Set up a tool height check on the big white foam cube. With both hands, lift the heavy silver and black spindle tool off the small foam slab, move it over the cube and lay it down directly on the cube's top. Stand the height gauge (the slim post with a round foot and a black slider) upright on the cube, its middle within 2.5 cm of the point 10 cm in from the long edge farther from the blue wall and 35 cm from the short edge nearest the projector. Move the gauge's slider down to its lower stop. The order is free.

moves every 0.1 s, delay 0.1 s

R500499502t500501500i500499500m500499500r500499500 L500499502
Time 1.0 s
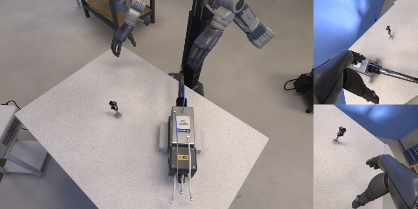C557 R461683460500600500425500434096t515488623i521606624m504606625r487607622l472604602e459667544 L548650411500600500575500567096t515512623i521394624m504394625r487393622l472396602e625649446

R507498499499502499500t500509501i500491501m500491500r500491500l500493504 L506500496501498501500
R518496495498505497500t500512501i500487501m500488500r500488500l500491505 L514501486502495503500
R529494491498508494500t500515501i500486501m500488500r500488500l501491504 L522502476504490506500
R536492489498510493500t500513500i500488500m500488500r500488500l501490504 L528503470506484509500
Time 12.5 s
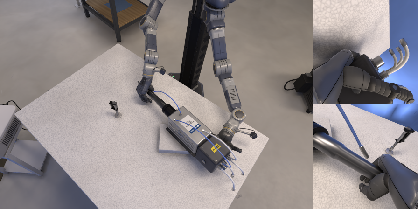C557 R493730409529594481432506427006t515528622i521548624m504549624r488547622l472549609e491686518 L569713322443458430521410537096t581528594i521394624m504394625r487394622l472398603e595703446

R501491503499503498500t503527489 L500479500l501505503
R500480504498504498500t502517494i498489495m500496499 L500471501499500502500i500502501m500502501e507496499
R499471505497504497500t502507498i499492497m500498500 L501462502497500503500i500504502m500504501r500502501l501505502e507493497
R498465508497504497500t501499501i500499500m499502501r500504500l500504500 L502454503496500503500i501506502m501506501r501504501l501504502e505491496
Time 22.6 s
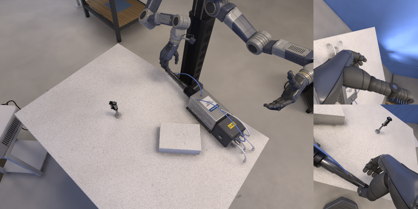C557 R525700449521598506424521439042t515519624i521575626m504575625r488576622l472577609e491677521 L614654365400500499500436577096t580528594i522402626m504405625r488405623l471397603e631664453

R500481502e501479500 L500480502e499478499
R500486502e500482501 L500485503e499481500
R500493502 L500493503
L500498502
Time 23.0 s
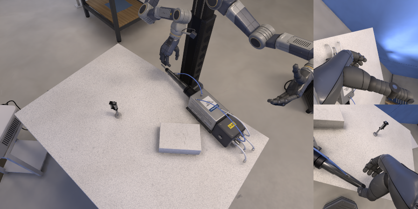C557 R525693449521598506424520439042t515519624i521575626m504575625r488576622l472577609e490668521 L614647365400500499500436577096t580528594i522402626m504405625r488405623l471397603e631656453

hold
hold
hold
R490498513500501500500t500496501i500504500m500504501r500504500l500504500 L483500501499501498500t489499509i499501499m500503500r499497498l501501501
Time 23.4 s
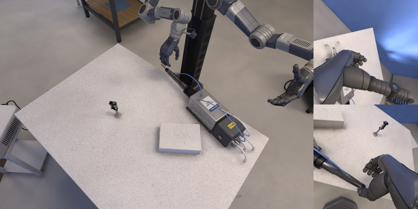C557 R525693449521598506424521439042t515519624i521575626m504575625r488576622l472577609e490668521 L614647365400500499500436577096t580528594i522402626m504405625r488405623l471397603e631655453

R479496526500503500500t500488501i500512500m500512501r500512500l500512500 L466503498497502496500t456487527i499509499m500512500r499506498l501507504
R471496534499503499500t500485500i500515500m500515500r500515500l501512499 L454504495496503495500t437473528i499510499m500512500r500507499
R467496538500503499500 L449504494495504493500i500511500m500510500r500511500l501510504
R463495543501504500500l500504499e472513526 L444506493493506491500i500506500r500510500l500511503
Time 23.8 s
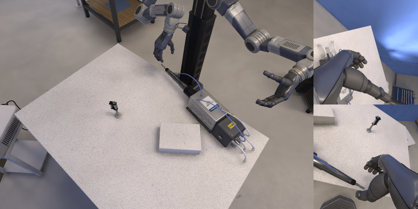C557 R515692460522597504421521442067t515507625i521588626m504588626r487589622l473589609e484673527 L599649363400506502498440580082t529511623i521411625m504416625r488410622l472404607e627661453

R461494546500504500500e457499530 L441507492491507489500t493491500i500506500r500504500l500511502
R459494549500504500500e445486536 L438506492491507489500t498491499i500505500r500504500l500502500
R457495552501505500500e446482542 L434507493491506489500t500489500
R455495554501505500500e454485549 L433508495491506488500t500493500i500501500l499496498e479500488
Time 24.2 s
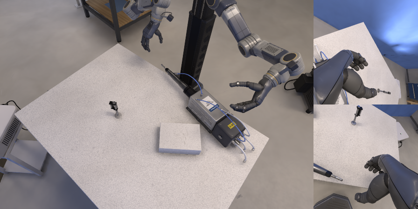C557 R498690480522597502418520447073t515503624i521591626m504591625r487591622l472591609e465674542 L572653359403523511498451587060t515495624i521419625m504419625r488418622l474418611e619665448

R455494553501505500500e460484555 L433508496491507488500t500493500i500505500m500503499l499499498e478496487
R456494552501504500500e463476562 L435508498491507488500t500498500i501500500m500501500l499495498
R458494551501504500500e467467568 L437510501491506488500t500493500i500503500m500502500l499500498
R460494548501504500500e474460572 L441510504490506488500t500499500i500498500m500499500
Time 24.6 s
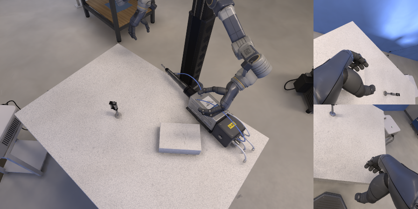C557 R478688503523597501414520453073t515503624i521591626m504591625r487591622l472591608e447667567 L543658358411543517500463593051t515488625i521422625m504421625r488419622l473415610e609664442

R463495545501504500500e485456570 L444511508490507488500m500499500
R467496540501504500500e496466564 L444514513491507488500
R471496535501503500500e505484554 L442518517491507488500i500499500
R476496529500503500500 L439521521491507488500
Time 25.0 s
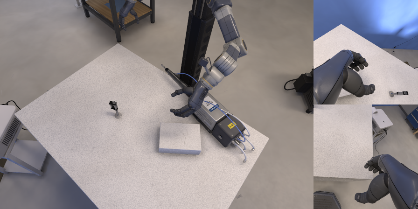C557 R462686521523597501411521459073t515503624i521591626m504591625r487591622l472591608e440651598 L517665361423561518505477597051t515487624i521420625m504420625r488419622l472417609e598663438

R482497522 L437524524491506488500
R490499512 L436526527491506488500
L437527528491507488500e464498498
L440528527491507489500e462495499
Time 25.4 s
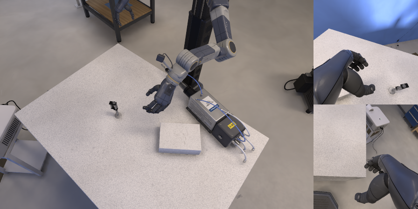C557 R456685529523597500411521460073t515503624i521591626m504591625r487591622l472591608e444651612 L489677372437576516512489599051t515487624i521420625m504420625r488419622l472417609e585663437

L444526527491506490500e460494501
L449524526493505491500
L455521523494504493500
L464517518496502495500
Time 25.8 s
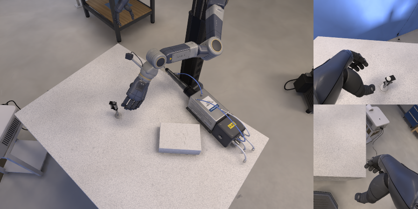C557 R456685529523597500411521460073t515503624i521591626m504591625r487591622l472591608e444651612 L465689383451586512520498598051t515487624i521420625m504420625r488419622l472417609e568661437

L474512514497501497500
L487506508
hold
L502499500
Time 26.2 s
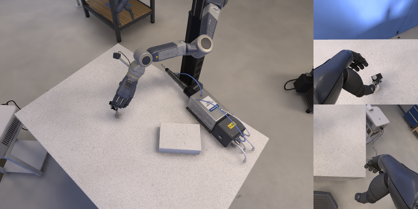C557 R456685529523597500411521460073t515503624i521591626m504591625r487591622l472591608e444651612 L455694388455589510522501598051t515487624i521420625m504420625r488419622l472417609e557661440

hold
hold
hold
L501499500
L502499500
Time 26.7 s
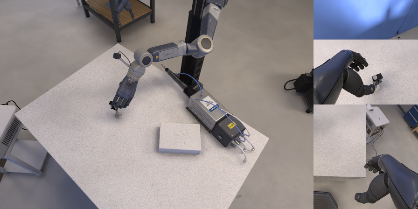C557 R456685529523597500411521460073t515503624i521591626m504591625r487591622l472591608e444651612 L455694388455589510522501598051t515487624i521420625m504420625r488419622l472417609e557661440

R501499500
hold
hold
hold
L497507501t500495500i500505500m500505500r500505500l500506500
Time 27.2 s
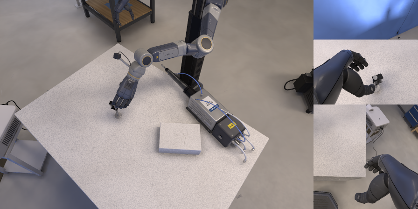C557 R456685529523597500411521460073t515503624i521591626m504591625r487591622l472591608e444650612 L456694388455589510522501598051t515487624i521420625m504420625r488419622l472417609e557661440

L494515502
L492520503t500495500i500505500m500505500r500505500l500506500
L491521503t500496500i500505500m500505500r500506500l500506500
L491521503t500496500i500505500m500505500r500506500l500506500
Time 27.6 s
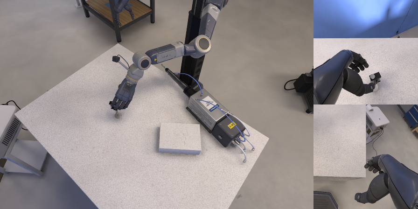C557 R456685529523597500411521460073t515503624i521591626m504591625r487591622l472591608e444650612 L453700388455589510522500598042t515482625i521425625m504425625r488424622l472423609e554662442

L492520503t500496500i500505500m500505500r500506500l500506500e488501506
L493517503t500495500i500505500m500505500r500506500l500505500
L495513502t500495500i500505500m500505500r500506500l500505500
L498507502t500495500i500505500m500505500r500506500l501505500
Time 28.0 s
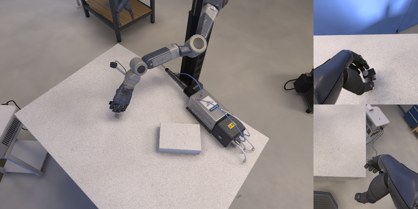C557 R456685529523597500411521461073t515503624i521591626m504591625r487591622l472591608e444651612 L449709389455589510522500598031t515478625i521431625m504431625r488432622l472431609e550663445

Lt500495500i500505500m500505500r500506500l501505500
Lt500495500i500505500m500505500r500506500l500505500
Lt500495500i500505500m500505500r500506500l500505500
Lt500495500i500505500m500505500r500506499l500505500
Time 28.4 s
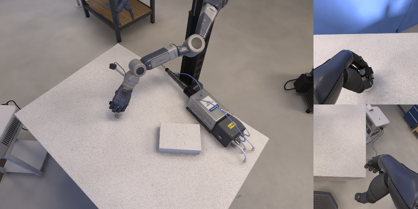C557 R456685529523597500411521460073t515503624i521591626m504591625r487591622l472591608e444651612 L448711389455589510522500598019t515471625i521437625m504438625r488439622l473437609e549664445

Lt500495500i500505500m500505500r500506499l500505500
Lt500494500i500506500m500505500r500506500l500505500
Lt500499500i500506500m500500499l500505500
Lt500496499i500502499m500502499
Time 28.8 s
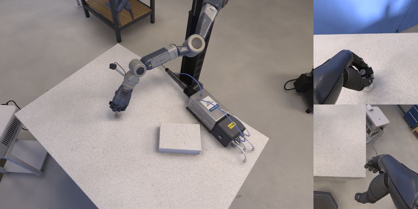C557 R456685529523597500411521460073t515503624i521591626m504591625r487591622l472591608e444651612 L448711389455589510522500598009t516467625i521443626m504442626r488447622l472443609e549664445

Lt500490497i500503498m500503498
Lt501485495i499504497m500504498
Lt500487496i499504498
L501493501t500489497m500505499
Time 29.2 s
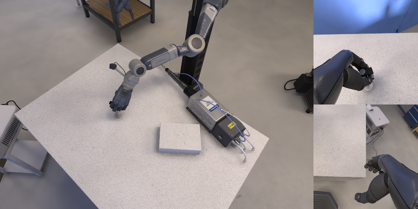C557 R456685529523597500411521460073t515503624i521591626m504591625r487591622l472591608e444651612 L448711389455589510522500598007t516466625i521444625m504442625r488449622l472447609e549664445

L501487501i500505499m500506498
L501479501
L502475501
L502482501t501488496
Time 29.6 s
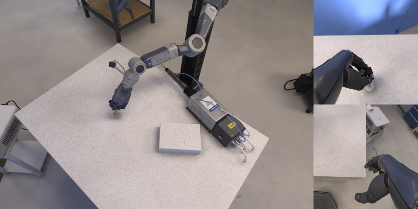C557 R456685529523597500411521460073t515503624i521591626m504591625r487591622l472591608e444651612 L448707389455589510522500598007t515465625i521444625m504441626r488449622l472447609e549662444

Lt501486495i500506497
Lt501485494i500507497m500507497
Lt501485495
L502498503
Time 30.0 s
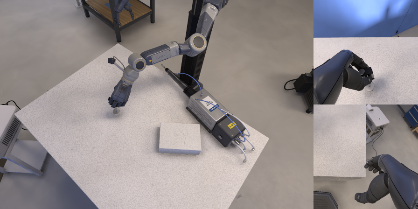C557 R456685529523597500411521460073t515503624i521591626m504591625r487591622l472591608e444651612 L448703389455589510522500598007t515465624i521445625m504442626r488449622l472447609e550661444

L506497513m501507497
L512497524
L516497533e523513496
L518496538e524512497
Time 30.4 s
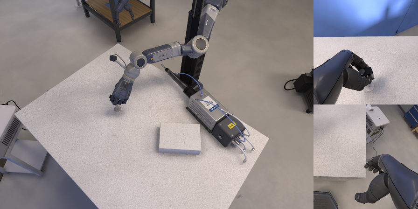C557 R456685529523597500411521460073t515503624i521591626m504591625r487591622l472591608e444651612 L450702394455589509522501598007t515465624i521445625m504442626r488449622l472447609e554664443

L519496543500501499500e522514500
L520496545e520515502
L520497546e517514503
L521498546500500499500e515514505
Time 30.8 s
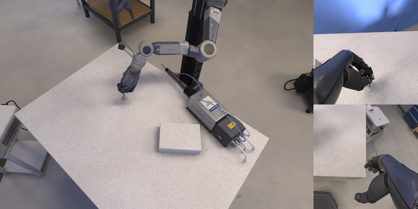C557 R456685529523597500411521460073t515503624i521591626m504591625r487591622l472591608e444651612 L458701412455589509522501598007t516465624i521445625m504442626r488449622l472447609e565671442

L520499545e512513506
L520500544e510513506
L521502546500501499500e509514508
L522504550e507514510
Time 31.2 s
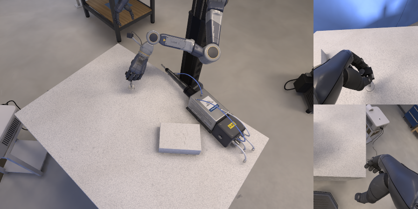C557 R456685529523597500411521460073t515503624i521591626m504591625r487591622l472591608e444651612 L467700432455589508522502598007t516465624i521445625m504441626r488449622l472447609e572677445

L523505552500500499500e505514511
L523507551e503515512
L521508546500501499500e502514512
L519509540500501498500e500512511
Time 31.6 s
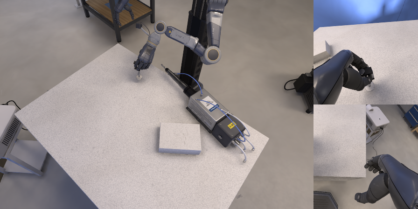C557 R456685529523597500411521460073t515503624i521591626m504591625r487591622l472591608e444651612 L477702453456589508522502598007t516465624i521445625m504441626r488449622l472447609e575684450

L514509530e500509509
L509509520e501507507
L505510510e503505504
L502511503i499506498m500508496e504504503
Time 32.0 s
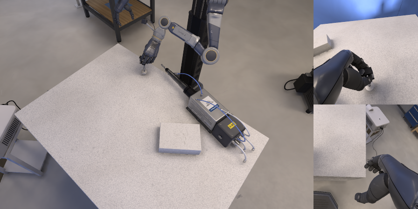C557 R456685529523597500411521460073t515503624i521591626m504591625r487591622l472591608e444651612 L483706467457590508522502597007t516465624i521445625m504441626r488449622l472447609e576689454

L501512500e505503503
L502512500e505503503
L502511500e505503503
L502511500e504503503
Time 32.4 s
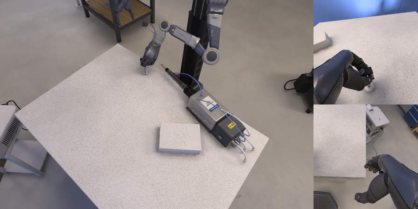C557 R456685529523597500411521460073t515503624i521591626m504591625r487591622l472591608e444651612 L483712467457590508523502597006t516465624i520445625m504442625r488449622l472447609e578690456

L501512500e504503502
L501513500t498485495i500505499e503503502
L501512500e503502503
L501510499e503502503
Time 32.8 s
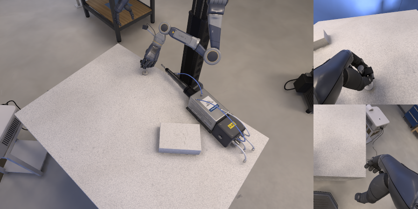C557 R456685529523597500411521460073t515503624i521591626m504591625r487591622l472591608e444651612 L483716467457590508523502597006t517465624i520446625m503443625r488449622l472447609e580691457

L502508499e503501502
L502508500e502501501
hold
hold
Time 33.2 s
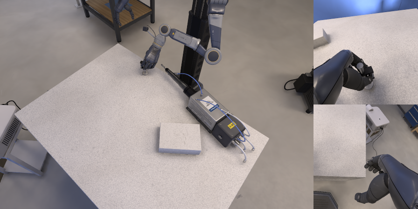C557 R456685529523597500411521460073t515503624i521591626m504591625r487591622l472591608e444651612 L483719467457590508523502597006t517465624i521446625m503443625r488449622l472447609e581692457

Lt496485495i500503498m501506498
hold
L501504500t497489496i500502499m501505498
Lt499496499i500501500m500502499
Lt500501500i500500501m499500500r500499500l500499500
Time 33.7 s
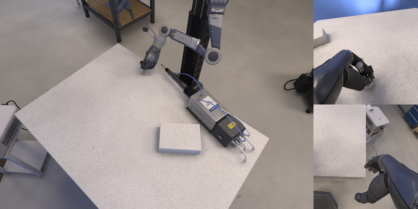C557 R456685529523597500411521460073t515503624i521591626m504591625r487591622l472591608e444651611 L483719467457590508523502597006t517465624i521446625m504442625r488449622l472447609e581692457

Lt500502500i500498500m499498500r500497500l500497500
Lt500503500i500497500m500497500r500496500l500496500
Lt500504500i500495500m500496500r500495500l500495500
Lt499511499i500485500m500489500r500483500l500485500
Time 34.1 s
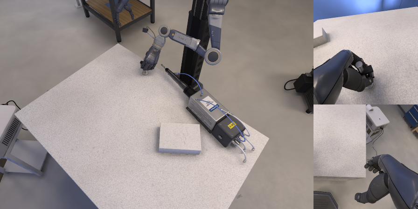C557 R456685529523597500411521460073t515503624i521591626m504591625r487591622l472591608e444651611 L483720467457590508523502597012t518469625i521444625m504440625r488446622l472443609e581692458

Lt498518500i500478501m500486500r500481500l500477500
Lt498515500i500481500m500485500r500478500l500482500
Lm500489500l501489500
Ll500494500
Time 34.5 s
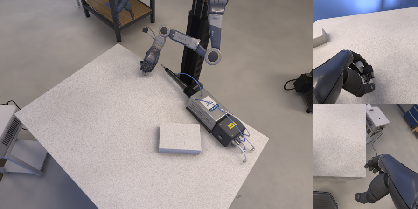C557 R456685529523597500411521460073t515503624i521591626m504591625r487591622l472591608e444651612 L483720467457590508522502597047t516485625i521422626m503424625r487423622l472422609e581692458

hold
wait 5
Lm501500500
L502498500
L504490500
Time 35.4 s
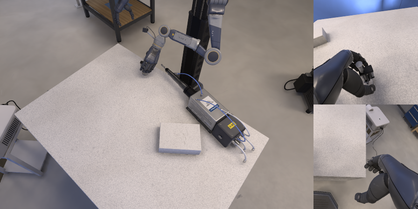C557 R456685529523597500411521460073t515503624i521591626m504591625r487591622l472591608e444651612 L483720467457590508523502597052t515487625i521420625m504420625r487419622l472417609e581692458

L507480500
L510473500
L511469499e497492491
L512467498e496490489
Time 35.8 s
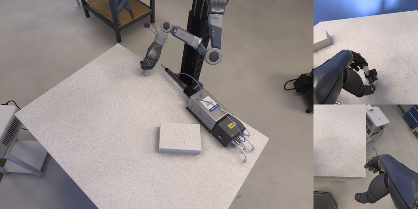C557 R456685529523597500411521460073t515503624i521591626m504591625r487591622l472591608e444651612 L486711467457590508522502597052t515487625i521420625m504420625r487419622l472417609e581691457

L512466497e495491490
L513465494e496490490
L515464492e498488489
L516463490e499487488
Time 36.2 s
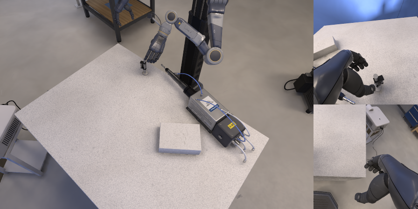C557 R456685529523597500411521460073t515503624i521591626m504591625r487591622l472591608e444651612 L491695465457590508522502597052t515487625i521420625m504420625r487419622l472417609e579687452

L517464488e499486488
L515469490e499487490
L511476492e499490492
L506487496e499494495
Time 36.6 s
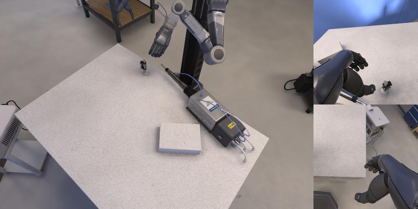C557 R456685529523597500411521460073t515503624i521591626m504591625r487591622l472591608e444651612 L498681460457590509523502597052t515487625i521420625m504420625r487419622l472417609e579681447

hold
hold
hold
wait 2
L502500500
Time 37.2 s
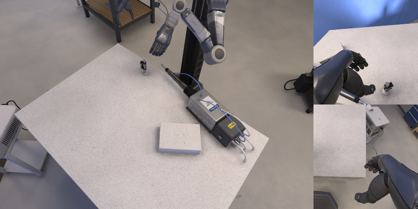C557 R456685529523597500411521460073t515503624i521591626m504591625r487591622l472591608e444651612 L499679459457590508523502597052t515487625i521420625m504420625r487419622l472417609e579680446

hold
L501500500
hold
hold
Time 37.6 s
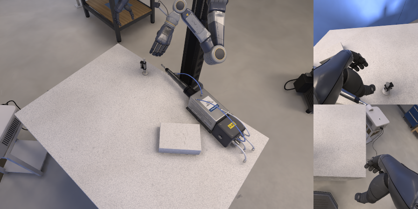C557 R456685529523597500411521460073t515503624i521591626m504591625r487591622l472591608e444651612 L499679459457590508523502597052t515487625i521420625m504420625r487419622l472417609e579680446

hold
hold
hold
hold
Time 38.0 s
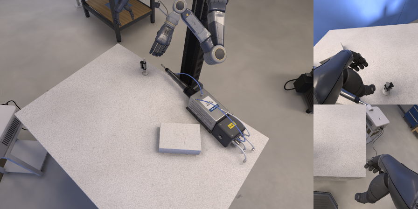C557 R456685529523597500411521460073t515503624i521591626m504591625r487591622l472591608e444651612 L499679459457590508523502597052t515487625i521420625m504420625r487419622l472417609e579680446

hold
hold
hold
hold
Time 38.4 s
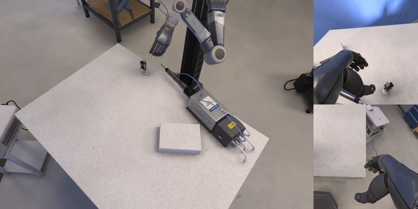C557 R456685529523597500411521460073t515503624i521591626m504591625r487591622l472591608e444651612 L499679459457590508523502597052t515487625i521420625m504420625r487419622l472417609e579680446

done
